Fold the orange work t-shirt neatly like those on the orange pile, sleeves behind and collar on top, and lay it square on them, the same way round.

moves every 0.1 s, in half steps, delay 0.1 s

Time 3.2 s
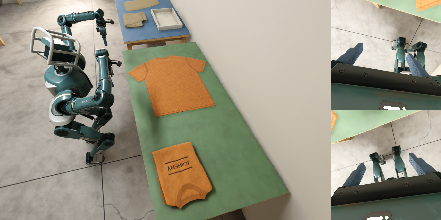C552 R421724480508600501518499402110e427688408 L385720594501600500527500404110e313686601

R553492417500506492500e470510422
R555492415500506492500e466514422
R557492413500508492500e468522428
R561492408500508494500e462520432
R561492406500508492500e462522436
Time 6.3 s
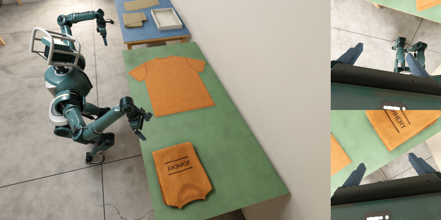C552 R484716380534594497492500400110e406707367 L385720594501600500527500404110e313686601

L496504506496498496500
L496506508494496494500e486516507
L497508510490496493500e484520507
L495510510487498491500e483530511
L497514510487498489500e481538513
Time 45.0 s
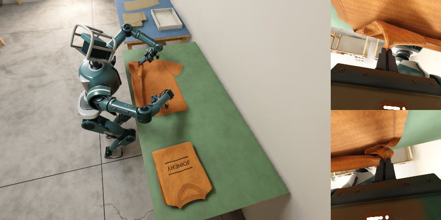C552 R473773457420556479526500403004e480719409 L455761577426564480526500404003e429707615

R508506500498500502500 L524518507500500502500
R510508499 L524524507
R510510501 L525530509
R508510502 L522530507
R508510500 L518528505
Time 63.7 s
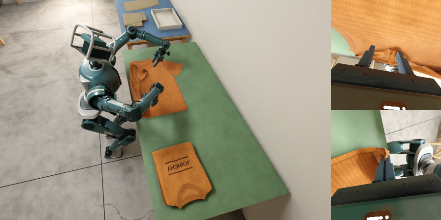C552 R471765454445582485421443478002e469698398 L483768585449585486526499404055e439708608

R533528510493500520500e537520550
R531532510495500518500e533526544
R527532509497500516500
R522530507497500512500
R520528507497500510500
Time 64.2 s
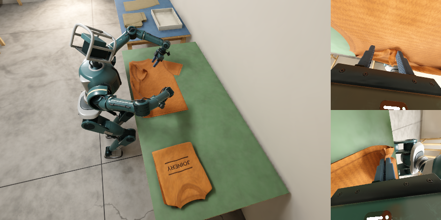C552 R479773457430569481433428482002e478705411 L483768585449585486526499404055e439708608

R518524507496500508500
R510514503
R502504500500500502500
R500500500
hold
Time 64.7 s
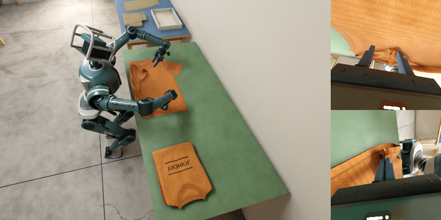C552 R483777458426564480438423483002e481710416 L483768585449585485527499404055e439708608

hold
hold
L494496494508488500500
L485490489516474497500
L483488487518470495500
L483490487518470495500
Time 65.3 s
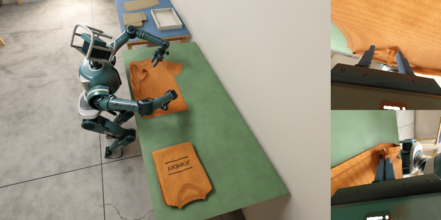C552 R483777458426564480438423483002e481710416 L482767584451586486535505407055e437706609

L483490487516468495500
L483490489516468495500
L483492489518470495500e476478507
L483494487518470495500e478478505
L485494487516470495500
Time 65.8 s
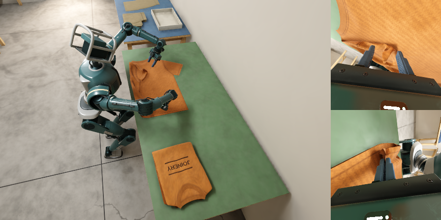C552 R483777458426564480438423483002e481710416 L477764581459590487561516423055e431701612

L485496489516468495500
L485496489516470495500e483502511
L485498489516470495500e485504511
L485500489514468495500e484498509
L485500489512466495500e483502511
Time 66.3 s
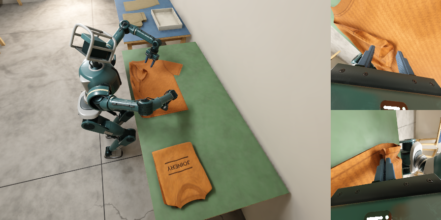C552 R483777458426564480438423483002e481710416 L473763577467594490581523447055e425699615

L485500489512466495500e483510513
L485502489512466495500
L485502489510468495500
L485502489510468495500
L485504489510466495500e486506509
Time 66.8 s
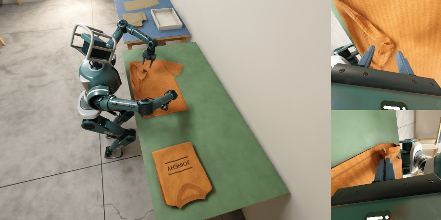C552 R483777458426564480438423483002e481710416 L469764574474596491594524477055e421700617

L485504491512466495500e489512511
L487504491510466495500
L487506489510466495500
L487508489512466495500
L488508493510470495500
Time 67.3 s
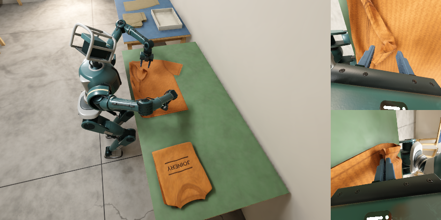C552 R483777458426564480438423483002e481710416 L465765571480598493597520511055e417701619

L494504494506482496500
L498500498
hold
hold
L500506500
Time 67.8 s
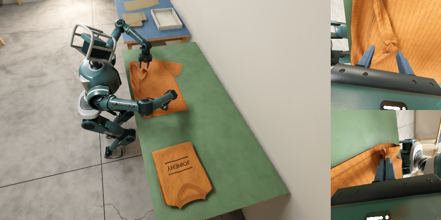C552 R483777458426564480438423483002e481710416 L463766570484599496595517526055e416700620

L500512500500500500497
L502520500
L502524498
L502526498
L502526500
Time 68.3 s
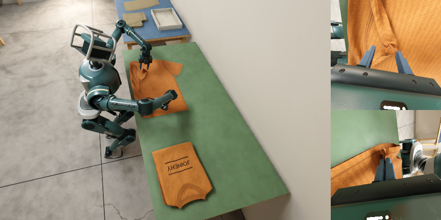C552 R483777458426564480438423483002e481710416 L464770570484599496595517526052e417702620

L502522500
L502516500500500500486
hold
L504502500498500500475
L506500500
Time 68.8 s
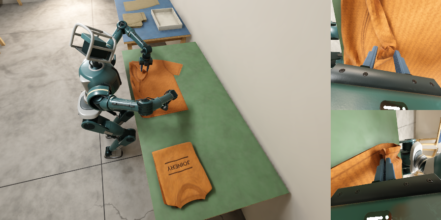C552 R483777458426564480438423483002e481710416 L464775570484599496595517526037e419703620

L504500502500500500490
L504500502500500500490
L504500502500500500490
L504500500500500500492
L504500500500500500494
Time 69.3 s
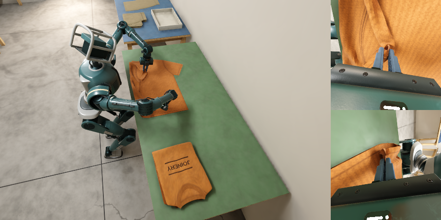C552 R483777458426564480438423483002e481710416 L466775570483599495595517526008e419704620

hold
hold
hold
L500494504500500506500
L502486508499500510500
L503482510497500514500
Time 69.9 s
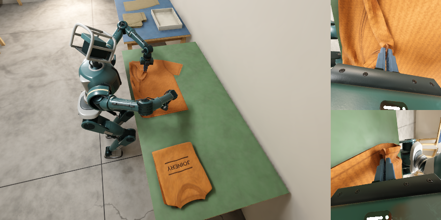C552 R483777458426564480438423483002e481710416 L466774570482598495595519526004e420703619

L503480512495500516500e512494491
L505480514495500520500e515492489
L505480516493500524500e521496487
L507484520494500528500
L509490522492500531500
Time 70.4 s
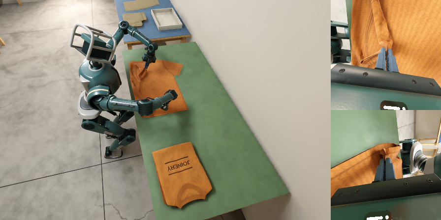C552 R483777458426564480438423483002e481710416 L467769574465593490590536524004e424702617

L511496521492500531500
L513502523494500530500
L515508521494500528500
L515510519493500524500
L513512517495500520500
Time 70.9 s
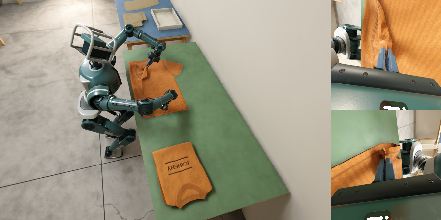C552 R483777458426564480438423483002e481710416 L470768580441579484576561521004e435706611

L511512515495500518500
L511512513497500516500
L509512510497500512500
L504506504
hold
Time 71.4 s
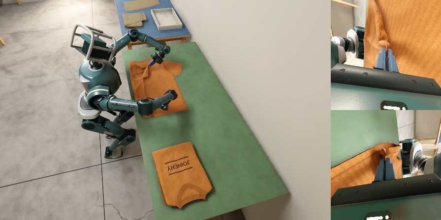C552 R483777458426564480438423483002e481710416 L473771584429567480565574518004e442712606

hold
hold
hold
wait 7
R500502500 L504510502
R500504498 L508518504502500498500
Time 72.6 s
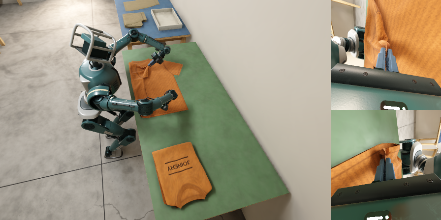C552 R483777458426564480438423483002e481710416 L474771584429567480565574517004e443713606

R502506498 L508518504
L508516502
R500504500 L506512502500500496500
R500502500500500500510 L506510502502500496505
R502500500500500500507 L506506502
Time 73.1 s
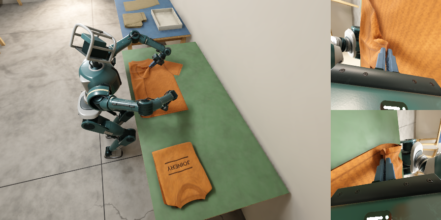C552 R483779458426564480438423483002e482711416 L476776584430569481566573518004e444715605

R502500502500500500512 L506504502500500498511
R502502502 L504502502
R502500502500500500513 L504500502500500498508
R506500502502500496500 L506500500502500496500
R510498501502500492503 L510500501502500492500e502490498
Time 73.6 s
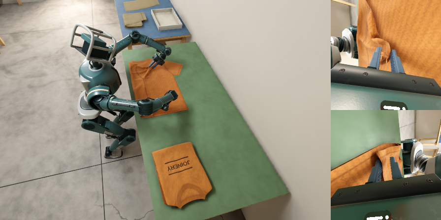C552 R484779458426564480438423483023e482711416 L477776585431570481568571518026e445715605

R516496503503500490500 L516498505502500492500
R524496507503500486503 L522498507503500490505
R535496508503500484500 L526498507503500490500
R537494508505500486500 L528494506503500490500
R539494508505500482500 L529494508503500486500
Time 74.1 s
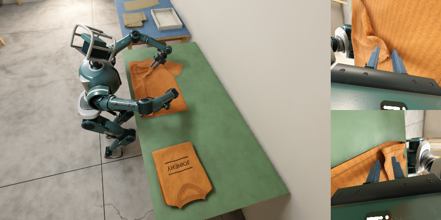C552 R489778459433572482430431482029e481709416 L482776586437576483573565520031e445713604

R540492508507500478504e496480504 L529494508505502482504
R543488510507500476500 L527490509507500478500
R545486510507500474500 L526486507507500476500
R547482509509500473500 L526484507507500476500
R551480509509500473505 L526484507507500476503
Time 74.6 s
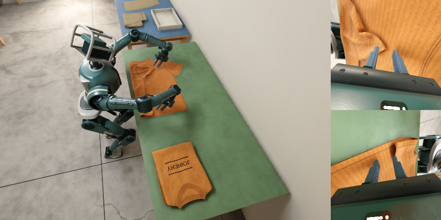C552 R501775461450585486418448478033e480705417 L489773588452587487584550523035e444710604

R555480511506500472500 L528482506507500476500e484472505
R553480511507500474500 L526480507505500478500e484476505
R533486508 L516486505503500486500
R512496503502500496500
hold
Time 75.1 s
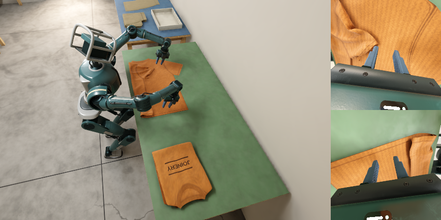C552 R513770464469595492408468475038e479701417 L496769590470595492592531525038e440705606

hold
hold
hold
B504501499
B516503495
R502500500 B531506491
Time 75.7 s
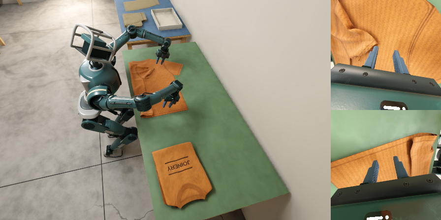C552 R514770464470595492408469475038e479701417 L496769590470595492592531525038e441705606

B542508488
B542508489
L500500500 B532506491
B516503496
hold
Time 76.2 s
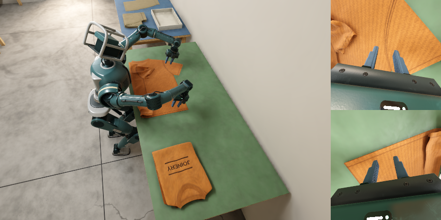C552 R531771466469595493408468479038e494701420 L519769593470595493592531522038e463705611

hold
hold
hold
hold
R506502502500500498500 L508502504500500498500
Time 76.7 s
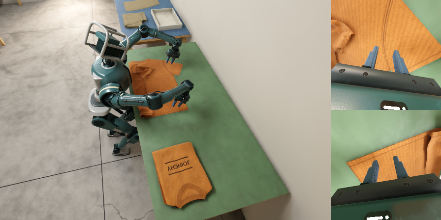C552 R531770466469595493407468479038e495701420 L519769593470595493593531521038e464705611

R514506503502500494497 L518506507502500494500
R520508505504498492500 L529510508502500492500
R522508505503498490500 L533510510503498490497
R528512506503498488500 L539512514503498488500
R533514508503498486500 L547514515503498486500
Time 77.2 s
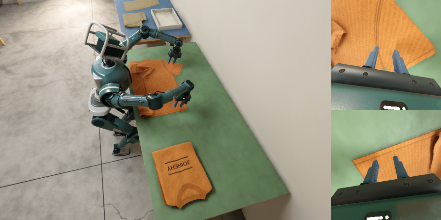C552 R535772467475597495406474478038e495702421 L524771595475597494594525523035e465706610

R537516510503498484500 L553514517503498484500
R539516510503498482496 L555516519505498484500
R537514510505498484500 L553516517505498484500
R535512508505498484500 L549514515503498484497e515508483
R532512506503498486500 L543512514503500486500
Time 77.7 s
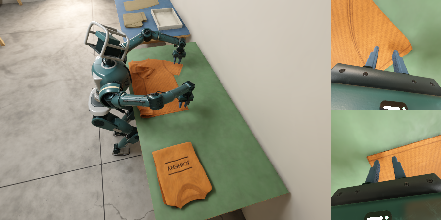C552 R545776469489599498404489475031e497704422 L538775600489599498596511525035e470711606

R526510507503498488500 L535510512503500488500
R520508505504498492500 L529510510501498490500
R514506503502500494500 L523506509502498492500
R508504502500500496500 L512504503
hold
